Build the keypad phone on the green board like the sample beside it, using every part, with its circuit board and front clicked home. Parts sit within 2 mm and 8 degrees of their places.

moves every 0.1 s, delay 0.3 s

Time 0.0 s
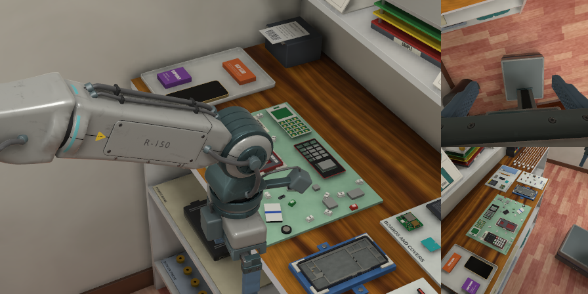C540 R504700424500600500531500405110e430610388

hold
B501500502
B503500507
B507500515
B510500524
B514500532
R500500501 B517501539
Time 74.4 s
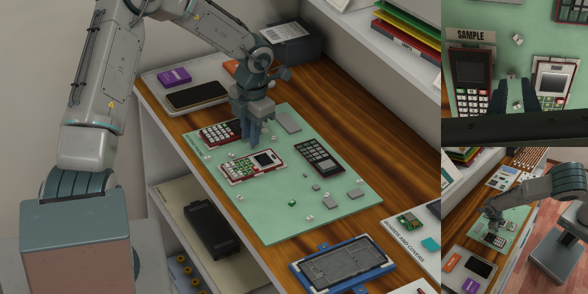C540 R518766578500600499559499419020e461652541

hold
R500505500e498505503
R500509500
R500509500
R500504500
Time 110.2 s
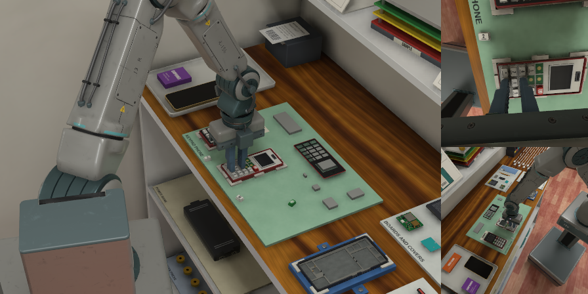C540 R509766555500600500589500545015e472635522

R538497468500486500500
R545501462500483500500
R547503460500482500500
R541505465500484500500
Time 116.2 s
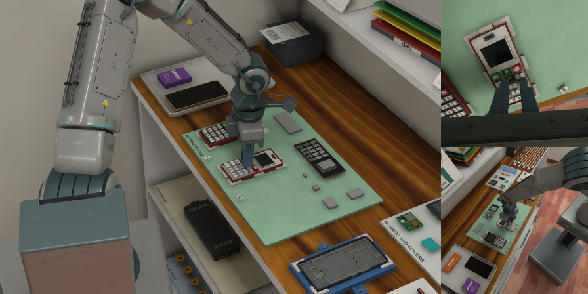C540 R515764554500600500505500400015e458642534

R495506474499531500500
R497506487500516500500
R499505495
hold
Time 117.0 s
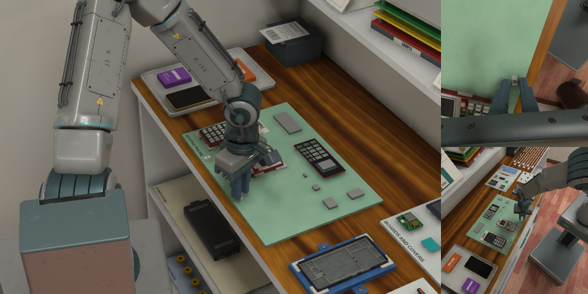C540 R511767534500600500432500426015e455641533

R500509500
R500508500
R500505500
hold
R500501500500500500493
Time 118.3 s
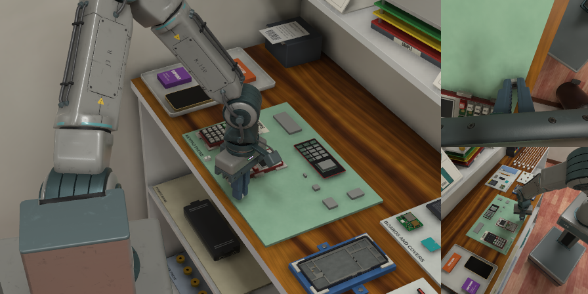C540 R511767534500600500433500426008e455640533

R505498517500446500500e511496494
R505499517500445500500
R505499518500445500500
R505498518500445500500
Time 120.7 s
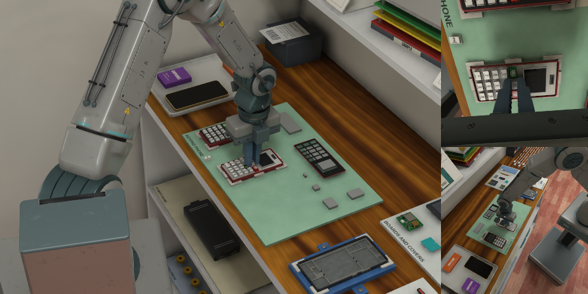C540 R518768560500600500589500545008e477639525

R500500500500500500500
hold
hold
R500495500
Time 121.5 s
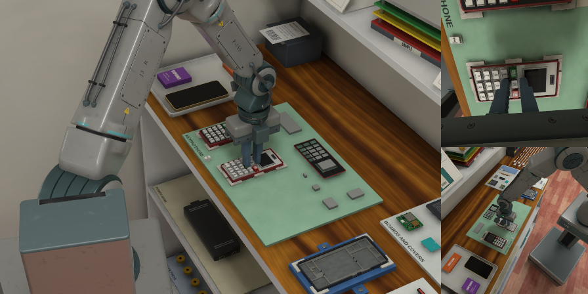C540 R518767560500600500589500545016e477639525

R447500516500504500500
R453504514500504500500
R467507509500503500500
R484507504
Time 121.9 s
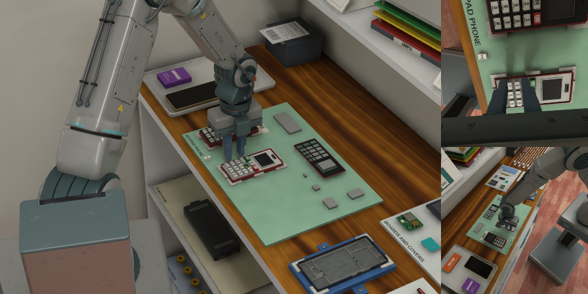C540 R505764564500600500591500542020e470636525

R494505501
hold
hold
hold
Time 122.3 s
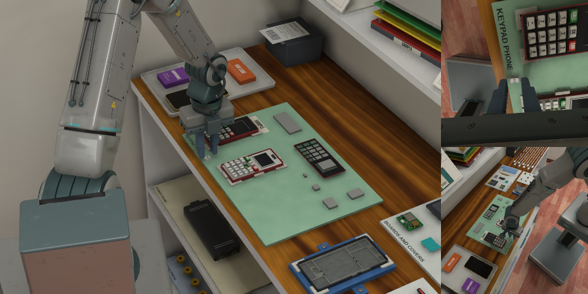C540 R493767567500600500592500539020e461636527

hold
R500504501
R500508501
R500508500
R500505499
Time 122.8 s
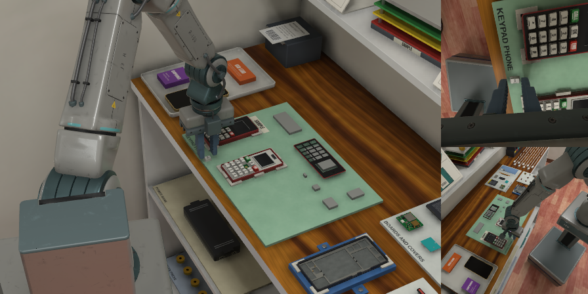C540 R493767567500600500592500539020e462636528

hold
R500501500500500500491
hold
hold
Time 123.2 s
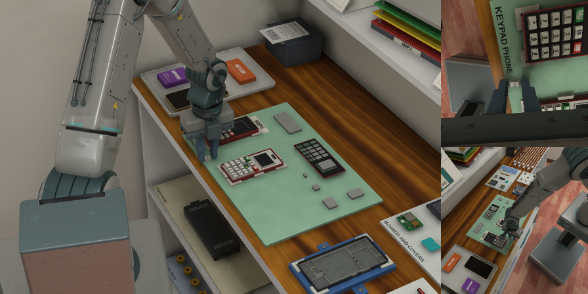C540 R493770567500600500592500539020e463638529

hold
R500498500
R500491500500500500497
R501485500500502500500
R505487498500511500500
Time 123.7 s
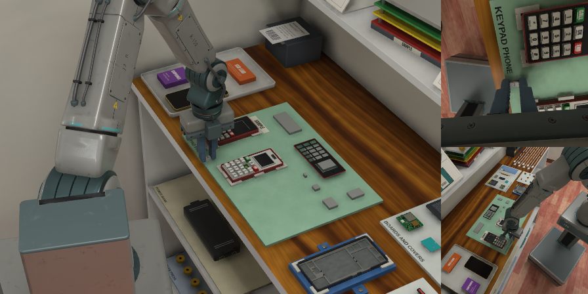C540 R493770567500600500592500539013e463638529

R511492496500522500500
R518496492500536500500e495503504
R524497490500546500500
R526498489500552500500
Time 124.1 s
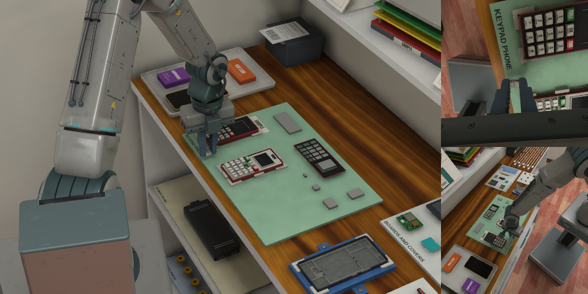C540 R494766567500600500594500533013e461636527

R527499489500553500500
R526500489500552500500
R525500490500550500500
R521500492500541500500
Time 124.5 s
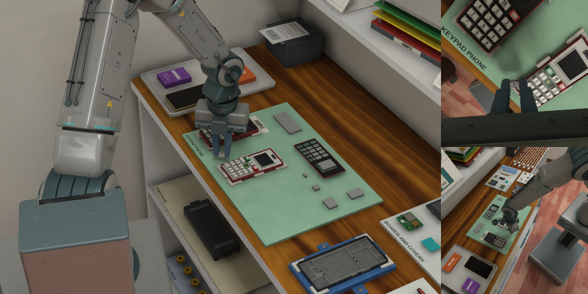C540 R503764563500600500596500473013e460637529

R515502494500529500500
R507503497500515500500
R503503499
hold
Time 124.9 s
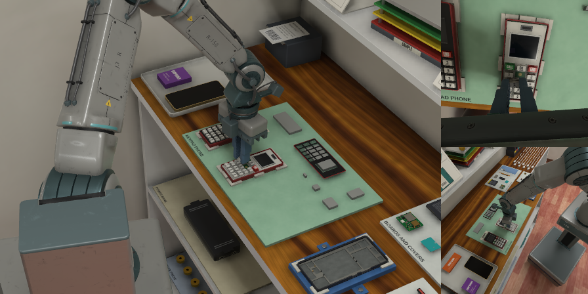C540 R513764559500600500557500418013e460641532

R500500500500500500500
hold
hold
R500503500
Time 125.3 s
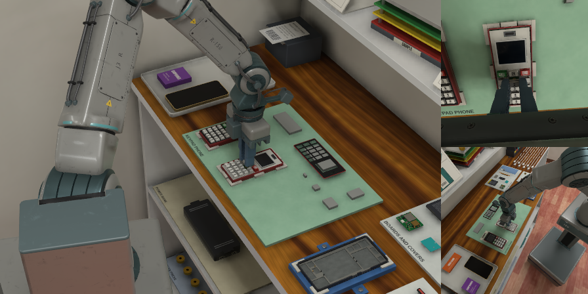C540 R515765558500600500545500411013e461642533

R500505500
R500505500
R499504500e498504504
Re497503503
hold
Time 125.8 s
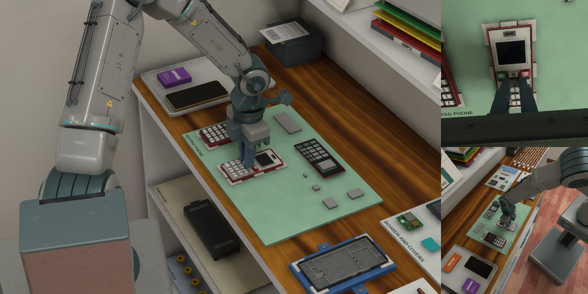C540 R515767558500600500545500411013e462643534

hold
hold
hold
hold
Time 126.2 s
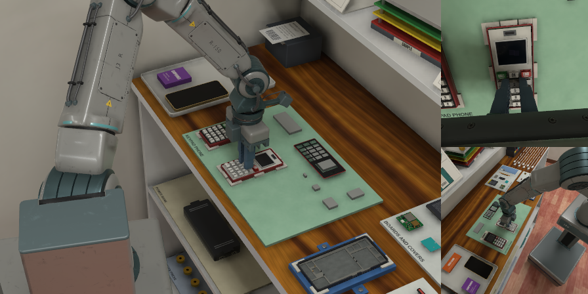C540 R515767558500600500545500411013e461644535

R501499500
R501498500
R500499500
R500501500
hold
R500501500
hold
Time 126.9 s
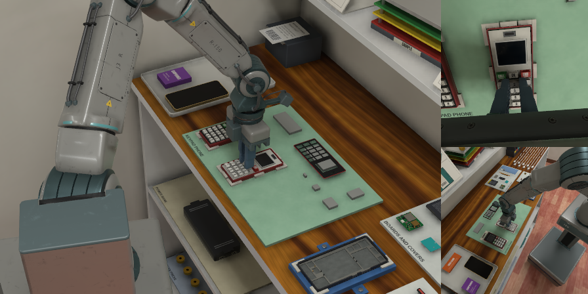C540 R515767558500600500545500411013e461643534

hold
R500500500500500500507
hold
hold
hold
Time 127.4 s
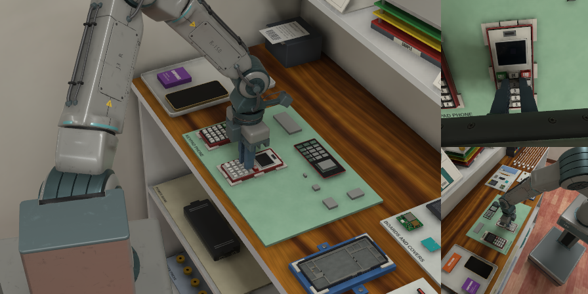C540 R515767558500600500545500411013e461644535

R500497500
R500493500
R503493502500500500540
R509497505
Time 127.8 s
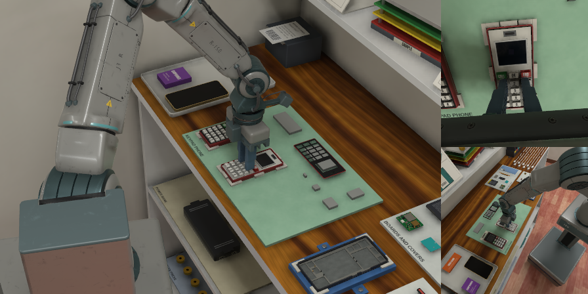C540 R515767558500600500545500411020e461643534

R511500505
hold
hold
hold
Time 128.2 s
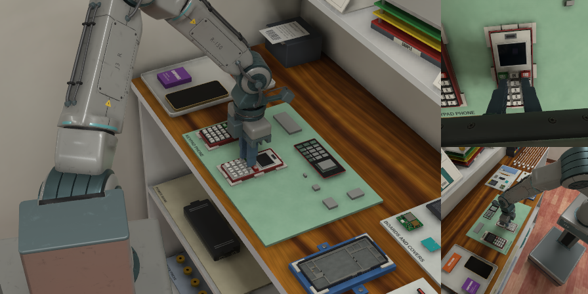C540 R517765559500600500545500411020e461643534

R500500501
hold
hold
hold
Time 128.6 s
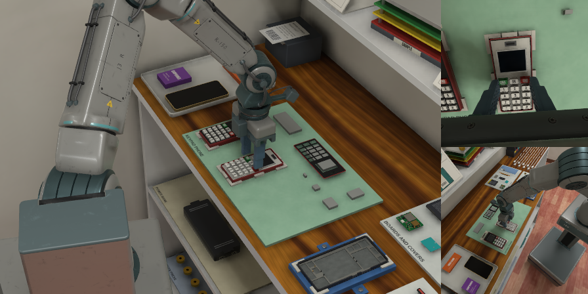C540 R518765560500600500545500411060e462644535

R509497501500511500508
R520495503500524500500
R533496505500539500500
R542498506500549500500
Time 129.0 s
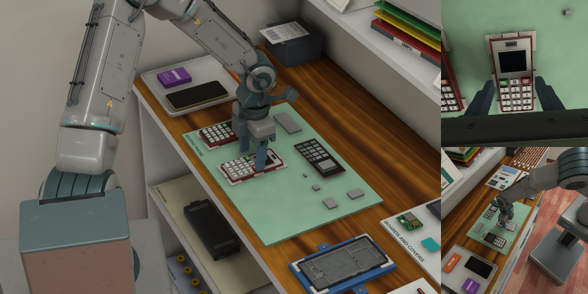C540 R518765560500600500544500410060e462644535

R547500507500554500500
R548501507500555500500
R548503507500555500500
R546504507500554500500e524539511
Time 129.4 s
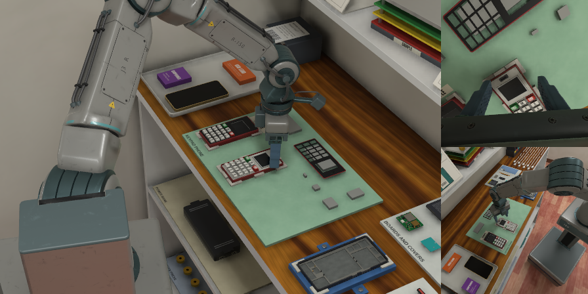C540 R533764562500600500487500401068e465651539

R536506506500544500500
R524507504500530499500
R512505502501516499500
R504503500
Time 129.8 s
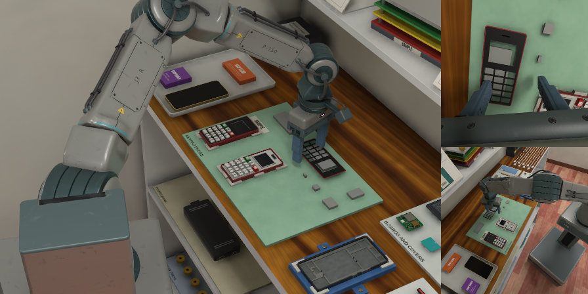C540 R552765565499600500421499438068e475666544

R501502500
R500501500
hold
hold
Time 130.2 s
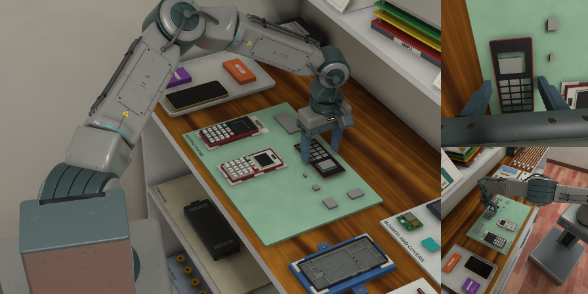C540 R557767566500600500410500456068e480672545

R499504500
R500507500
R500507500
R500505500
hold
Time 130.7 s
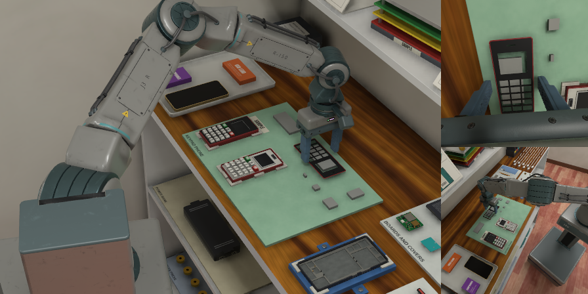C540 R557768566500600501411500455068e480673545

R500501500500500500488
hold
hold
hold
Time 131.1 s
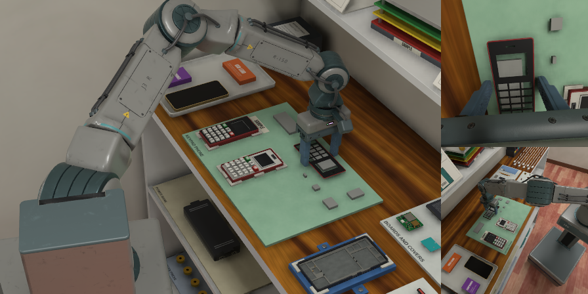C540 R557770566500600500411500455068e480674546

R500498500
R500491500500500500495
R498485500500498500500
R490486498500489500500
R480492496499477500500
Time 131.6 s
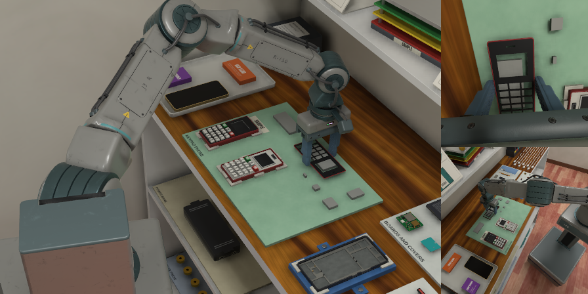C540 R557770566500600500411500455059e480674546

R468495495499463500500
R459495494500452500500e474469494
R454496493500446500500e474466491
R453498493500444500500e477466487
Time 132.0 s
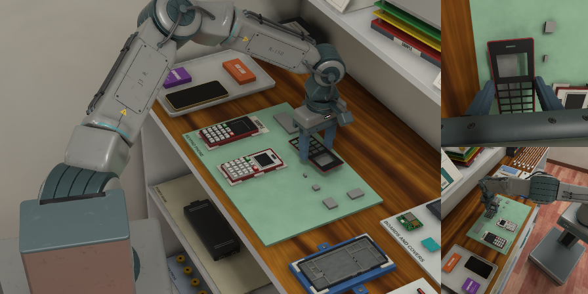C540 R553765565500600500419500442059e477668545

R453500493499444501500e481468485
R455501493499446501500e484471484
R463502494500457500500e489478486
R474503496500470500500
